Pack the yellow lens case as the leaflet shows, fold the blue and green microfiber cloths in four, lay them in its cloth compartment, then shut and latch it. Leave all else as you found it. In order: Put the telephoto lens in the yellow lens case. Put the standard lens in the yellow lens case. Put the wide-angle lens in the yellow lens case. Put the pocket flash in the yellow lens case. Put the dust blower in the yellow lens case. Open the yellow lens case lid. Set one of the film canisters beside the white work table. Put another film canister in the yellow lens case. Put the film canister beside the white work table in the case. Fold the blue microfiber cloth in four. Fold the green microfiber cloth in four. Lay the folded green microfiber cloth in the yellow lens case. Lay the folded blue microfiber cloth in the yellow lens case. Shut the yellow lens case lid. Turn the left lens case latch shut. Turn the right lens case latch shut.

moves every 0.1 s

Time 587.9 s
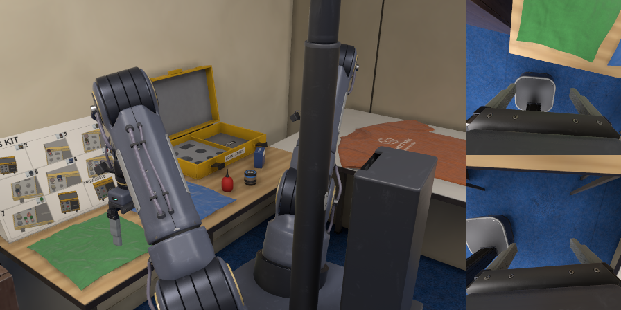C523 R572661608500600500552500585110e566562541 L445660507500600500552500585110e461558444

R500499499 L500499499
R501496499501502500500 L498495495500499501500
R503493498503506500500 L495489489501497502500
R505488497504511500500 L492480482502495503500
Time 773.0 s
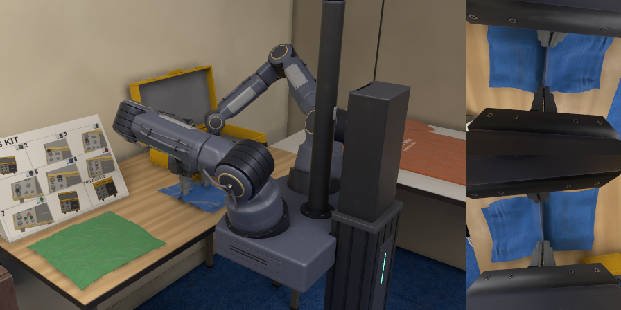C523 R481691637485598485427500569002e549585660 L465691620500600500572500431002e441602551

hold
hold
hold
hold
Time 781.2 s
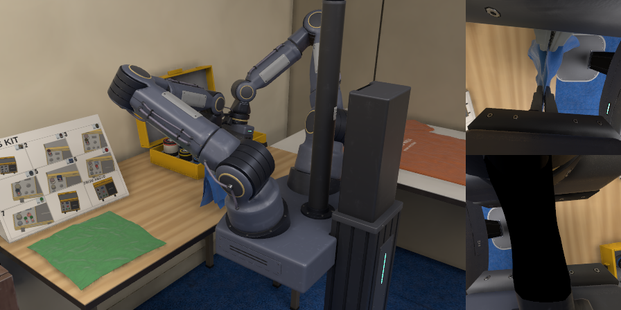C523 R503659612482597481428500569002e573557645 L488662597500600500572500431004e444577538

hold
hold
hold
hold
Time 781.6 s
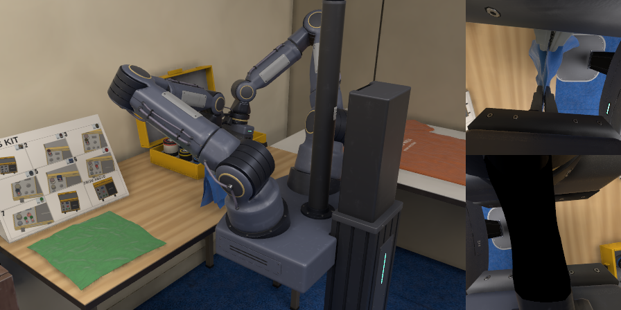C523 R503659612482597481428500569002e573557645 L488662597500600500572500431004e444577538

hold
hold
hold
hold
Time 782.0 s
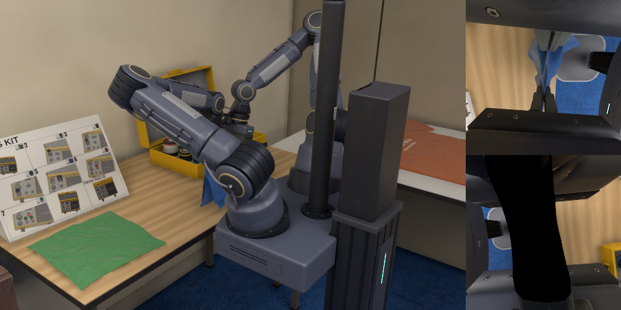C523 R503659612482597481428500569002e573557645 L488662597500600500572500431004e444577538

hold
hold
hold
hold
hold
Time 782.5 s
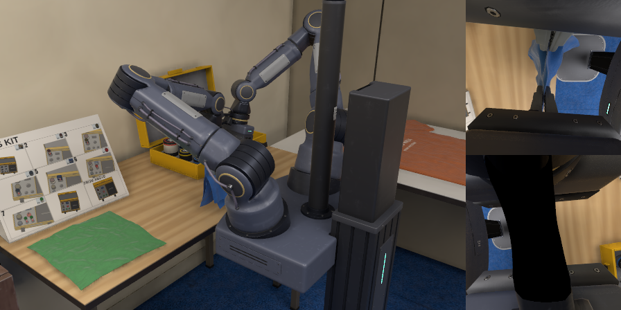C523 R503659612482597481428500569002e573557645 L488662597500600500572500431004e444577538

hold
hold
R499503500 L499504500
R497508501 L497508501
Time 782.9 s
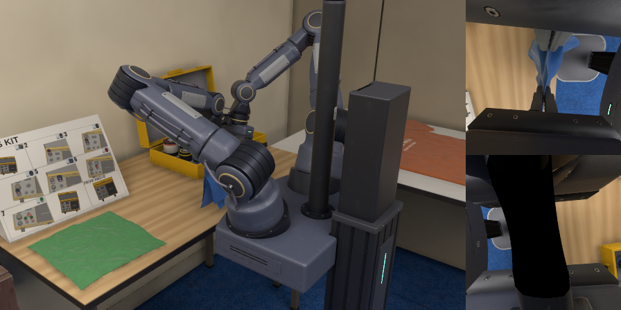C523 R502660612482597481428500569002e573557645 L487663597500600500572500431004e444578538

R494514503e489513511 L494513504e495512503
R491516506e486515513 L491516506
R488517509 L488517508
R486515510 L486515509
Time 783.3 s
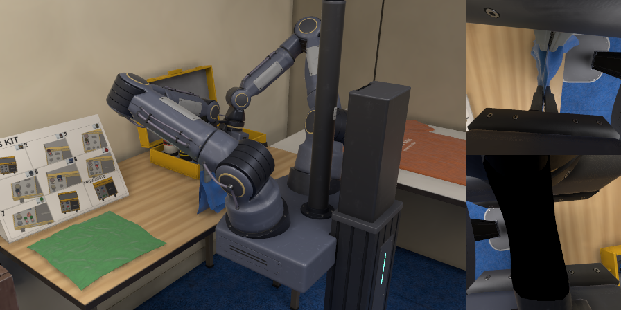C523 R498667616483597481428501569002e567562650 L483670600500600499572500431004e442583540

R484513512 L484513511
R481510514 L480511514
R478508516 L478508517
R477505517 L477505518e496514504
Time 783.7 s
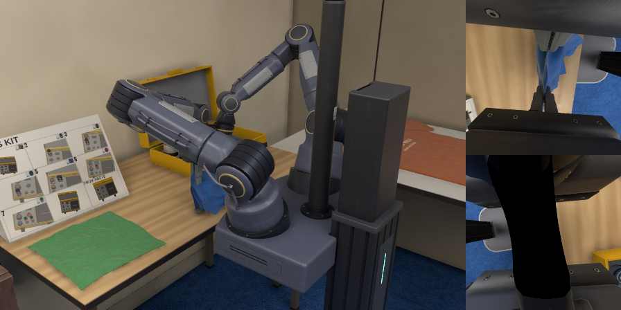C523 R490671622482597481428500569002e561568654 L475674607500600499572500431004e441587542

R476504518 L476504518
R476505517 L476505517
R478508516 L478508516
R481510514 L481510514
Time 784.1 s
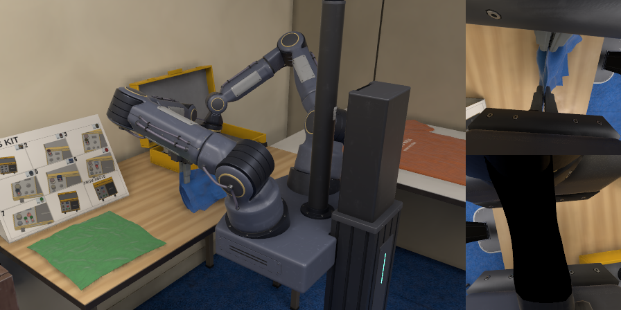C523 R480674630483597481428500569002e556575657 L465677614500600499572500431004e440592544

R485510512 L485510511
R489508508 L489508508
R495504504 L495505504
hold
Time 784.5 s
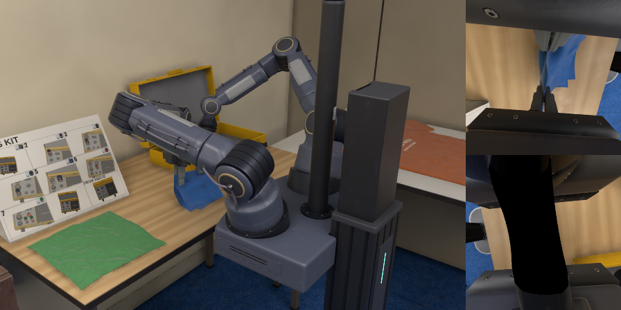C523 R476677633482597481428500569002e552579658 L461681617500600500572500431004e440596547

hold
hold
R497504502497500497500 L497503502498500497500
R492509505494500494500 L493507505495500494500
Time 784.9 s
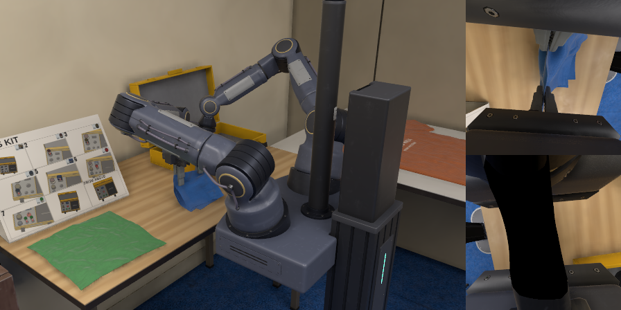C523 R475678633485597479428504569002e551581658 L460681618502600498572497431004e440597547

R488515509492500491500 L489513508491500491500
R486518511490500489500 L488515509489500489500
R485520511489500488500 L488517509489500488500
R485520511489500488500 L488517509489500488500
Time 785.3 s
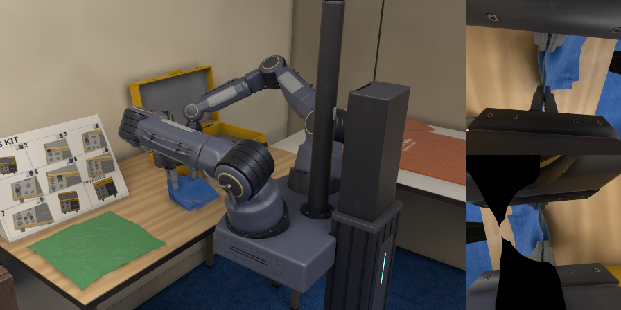C523 R469686638500593464430526567002e541595661 L455688622518597482570474433004e443608556

R487519510490500489500 L489515508490500489500
R489516508491500490500 L491513507491499490500
R492513506492500491500 L492510505492499492500
R494509505494500493512 L495507503493500493510
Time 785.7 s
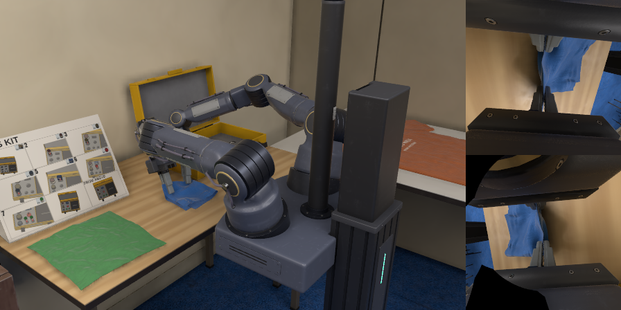C523 R464693642513586452435544562002e529611657 L451694625532590470565456438004e453621568

R497505502496500496500
L500500498499500499500
hold
hold
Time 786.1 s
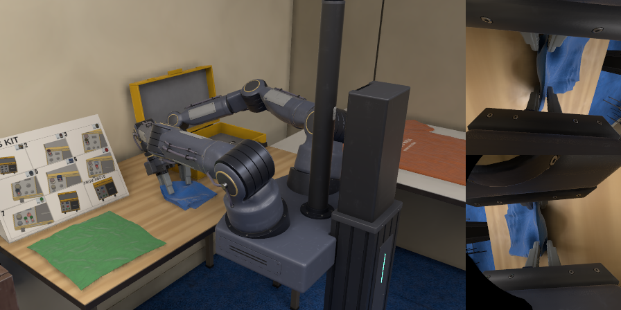C523 R464694642515585450436547560014e526615655 L451694625534588468564453439014e458625573

L501499499
hold
hold
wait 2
R498498501501500500503 L498499501500500500503
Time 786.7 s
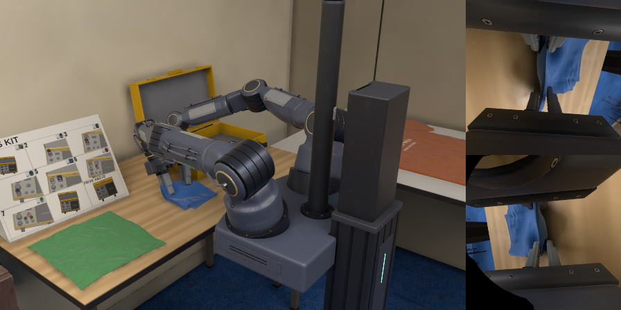C523 R464694643515585450436547560014e526614655 L451694626534588468564453439014e458625573

R495498504501500500504 L495498503500500500504
R491497506501500501500 L493497504501500501500
R490497508
R493497505501500501500 L499498499
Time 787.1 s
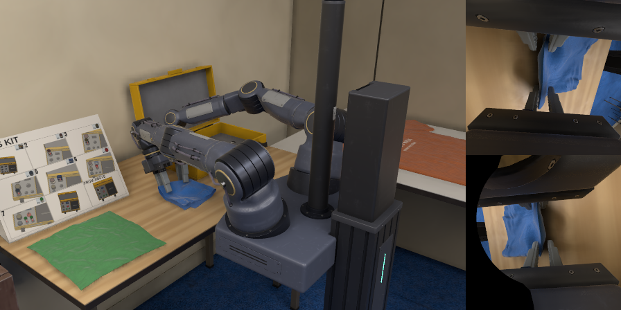C523 R461693645514586451436546561018e523616653 L449694628534589468564454439018e466628578

hold
hold
hold
hold
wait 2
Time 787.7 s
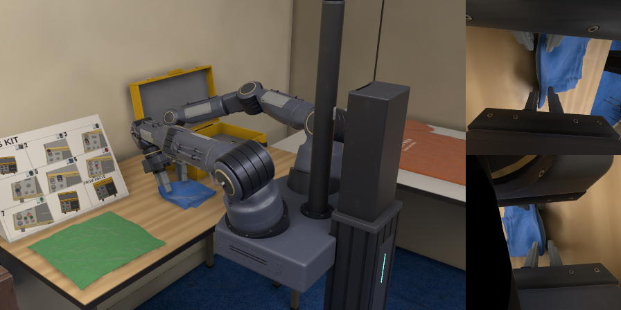C523 R460693646514586451435545561018e523616653 L448694628533589468564454439018e467629579

R501499498502500503500 L499500500502500503500
R501500498505500505500 L499500500505500506500
R502500498506500506500e514492510 L499498498506499507500
R499500499507500507500 L497499500507499507500
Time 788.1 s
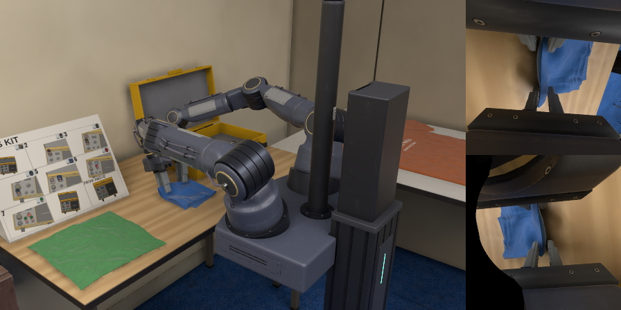C523 R460693645508590457432537564018e527613656 L448694628526593474568463436018e456622571

R496500503509501510500 L494500504509500510500e480486480
R492499506510500511500 L492499506511500511500e481487480
R490498508510500511500 L491498507511500511500
R489497508510500511503 L490497508510500510503
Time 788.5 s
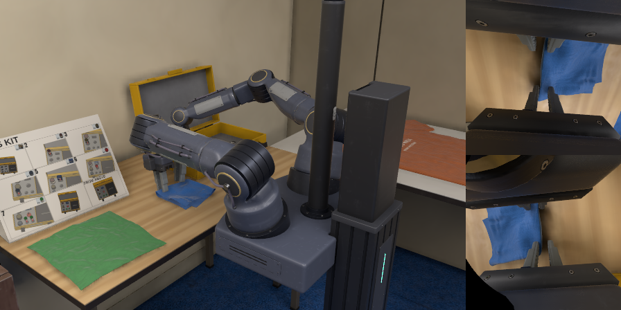C523 R456693649493595471429516568018e532607658 L444694631511599489572484432018e448616563

R490497508509500510500 L490496507509500509500
R491492507507500508508 L490492506508500508508
R492488506506500506500 L492488505506500507500
R495481504504500504514 L496482503504500504507
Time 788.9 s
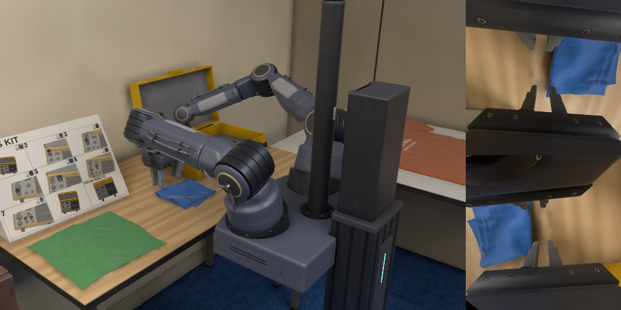C523 R453689652484597480427502569018e534602659 L440690634501600499573499431032e446610560

R500474499502500502500 L500475500
R505469495501500501520 L504469496501500501506
R509466491 L510466492
R510473492 L511473491
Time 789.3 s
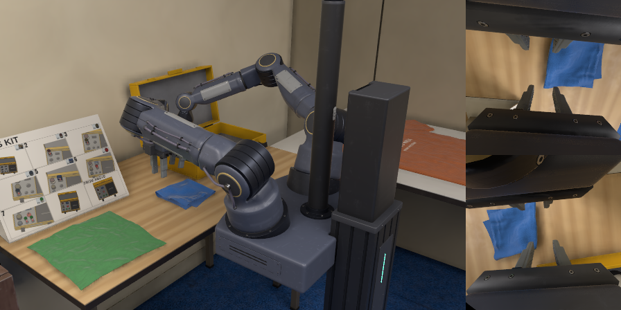C523 R455677650482597482428500569038e538593658 L442678632499600500573501431038e445601556

R506486495 L506486495
hold
hold
hold
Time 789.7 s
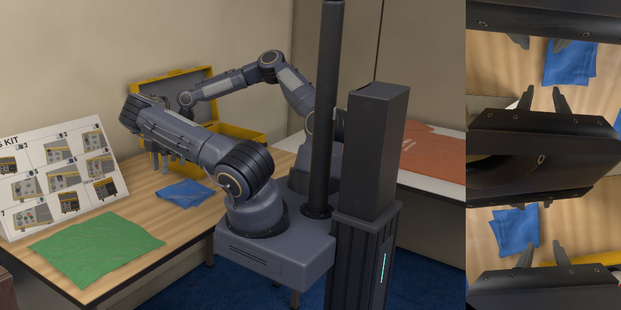C523 R456675649482597481427500569038e539590658 L443676632499600500573501431038e445599555

R501499499
hold
R501499500
hold
R501498499
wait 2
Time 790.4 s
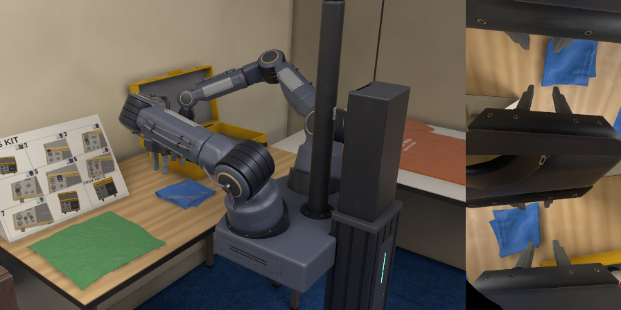C523 R456675649482597481427500569038e540590658 L443676632499600500573501431038e445599555

B500501500
B501507500
B502519500
B503534499
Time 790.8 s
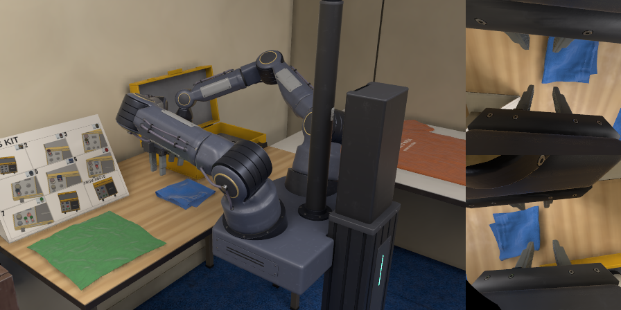C523 R453675646482597481428500569038e537590656 L440676629499600500573501431038e442599553

L498499496 B505546498
B506555498
B506559499
B506562499
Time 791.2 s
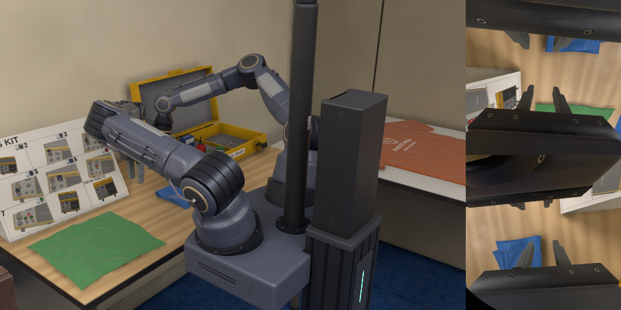C523 R436675629482597481428500569038e522590640 L423676612499600500572501431038e427599538

R501499499 B506561498
B506557498
B505548499
B504537500
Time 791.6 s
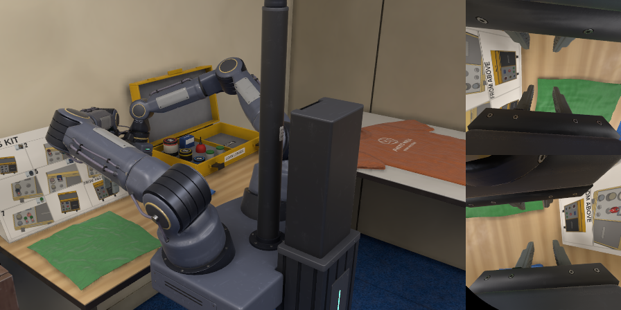C523 R420675614482597482428500569038e506590623 L408676596499600500572501431038e410599521

B503525499
hold
hold
hold
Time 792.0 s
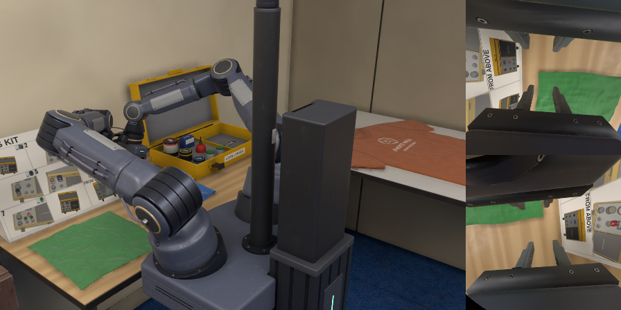C523 R418675611482597482428500570038e502590619 L405676594499600500572501431038e406599517

hold
hold
hold
hold
hold
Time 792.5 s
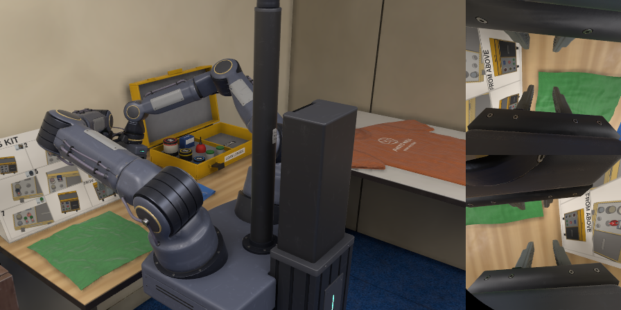C523 R418675611482597482428500570038e502590619 L405676594499600500572501431038e406599517

R507499493501503499500 L494499491500503500500
R513499486501507499500 L486498482500507499500
R518499479502512498500 L479498472500512499500
R519500476503515497503 L478499466500516500503
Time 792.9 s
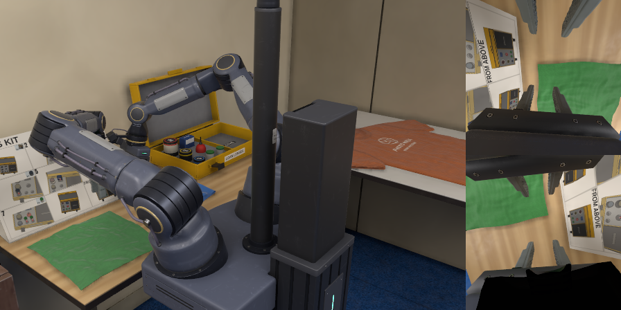C523 R422675607482597485435500576038e504585618 L400676588500600500565500424038e402598511

R520500472503517496500 L477500465500517500500
R520499470502518496500 L476499468500518500500e486502471
R520500467502518496500 L477499474500518500500
R519500466502518496504 L478501477500518500500
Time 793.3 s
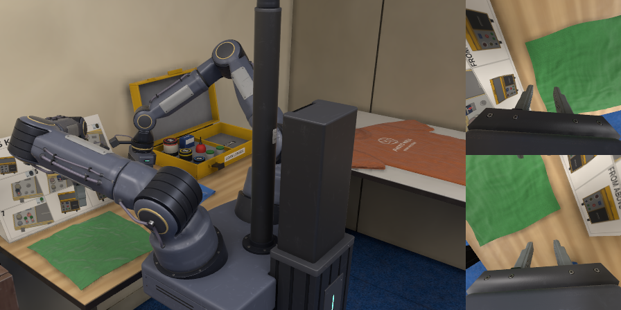C523 R430675594484599493456500590041e503573611 L390676575500600500543500410041e396597499

R517501464502518496500 L481501482500517500500
R515501464501517496500e486486480 L483500485500517500500
R513501461501518495500e483489479 L485501488500518500500
R511502461500518495500 L488502491500518500503
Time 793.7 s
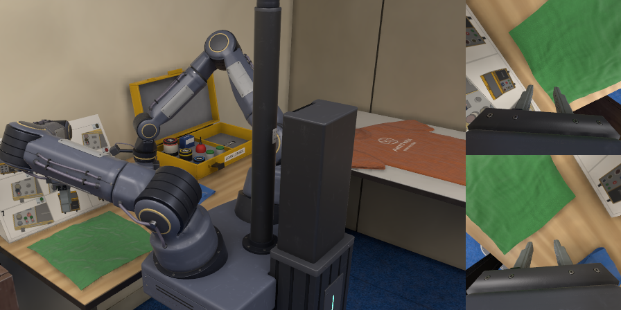C523 R436676579489599498481500598042e498566601 L382676569500600500519500402041e394598493

R508503460500518495500 L491503493500518501500
R506503461500518495503 L493502496500518501500
R503503461500518495500 L496502498500518500500
R501504461500518496500 L498503499500517500500
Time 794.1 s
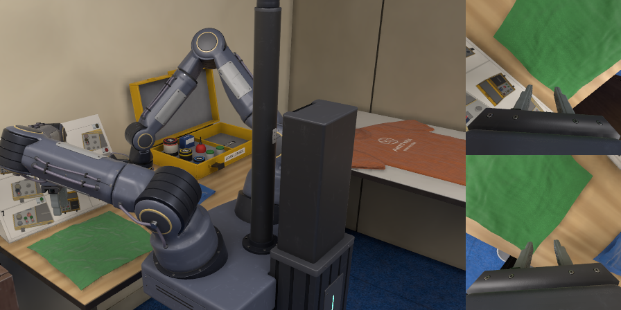C523 R438677563496600500507500600045e488563590 L379678567500600500493500400044e393600492

R498505464499518497500 L501504500500517500500e498510500
R496505465499517498500 L503505501500517500500e499508501
R495506466499518499500 L505506502500518500500e499508503
R494507468500518500500 L506506503500517501503
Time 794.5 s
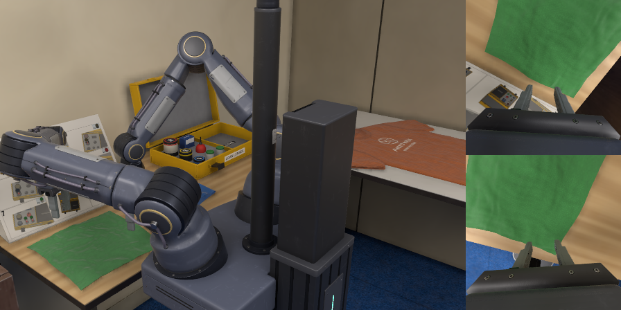C523 R436680548500600500532500595045e480564580 L379680567500600500468500405044e393602492

R493508468500518500500 L508508503500518500500
R492509470500517500503 L509508503500518500500
R491510472500517500500 L510509504500518500500
R490510475500517500500 L510510505500516500500
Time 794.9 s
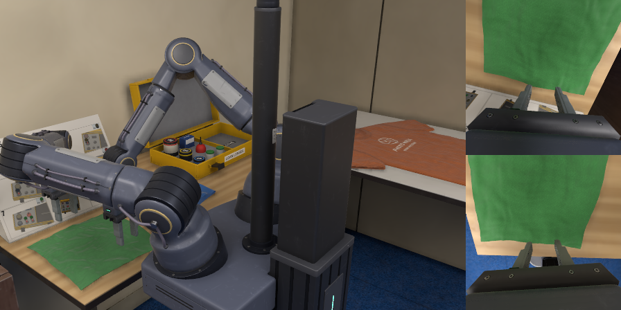C523 R433684535500600500555499583045e472567568 L382684568500600500444500417047e393605494

R492511480500514501500 L509511504500513500500
R494513486499510501500 L507513503500510500500
R497516493 L505516501500506500500
R499518498500502500500e491514499 L502518500
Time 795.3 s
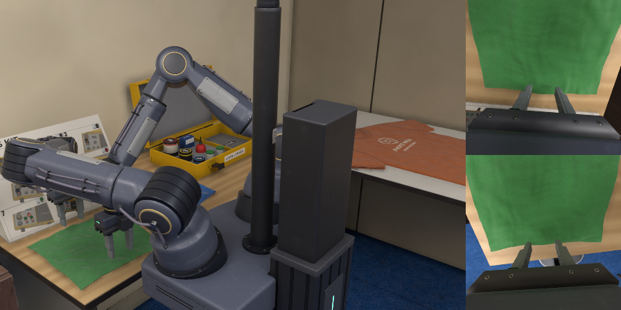C523 R429690529500600500567500574048e468571561 L385690570500600500432500426047e393608495

R501517500 L501517500
R502515500 L501515500
R501510500 L501510500
R501507500 L501507500
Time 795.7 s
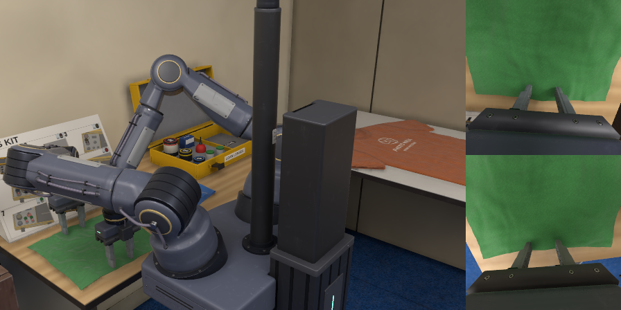C523 R429696529500600500568500573048e465575560 L385697570501600500432500426047e393612496

R501503501
L501500500
hold
hold
R501500500500500500490 L501500500500500501492
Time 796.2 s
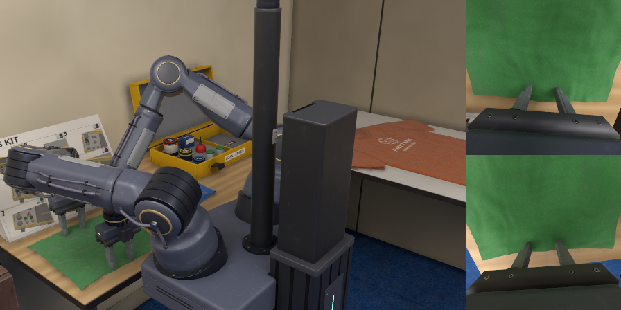C523 R429697529500600500568500574048e464576560 L385697570500600500432500426047e393612497

R501501500500500500490
R501501500500500500490 L501501500500500500500
Le499507498
hold
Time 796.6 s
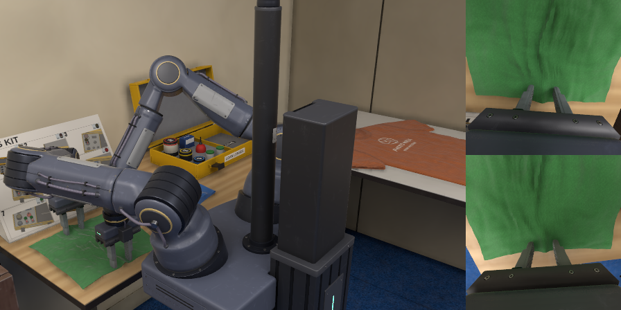C523 R429697529500600500568500573038e464576560 L385697570500600500432500426039e393613496

hold
R502501500500500500503
hold
R501501500500500500495 L501501499500500500494
hold
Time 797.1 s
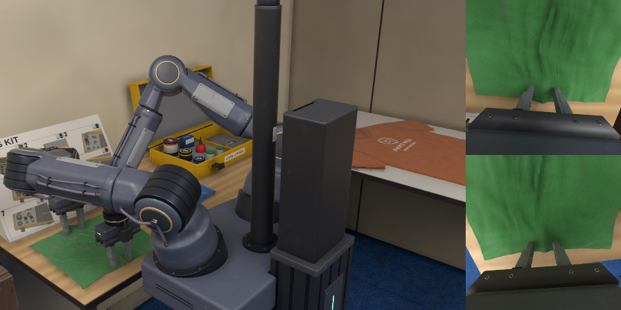C523 R429697529500600500568500573041e464575560 L385697570500600500432500426039e393613496

L501501500500500500494
hold
hold
hold
R502501500500500500490
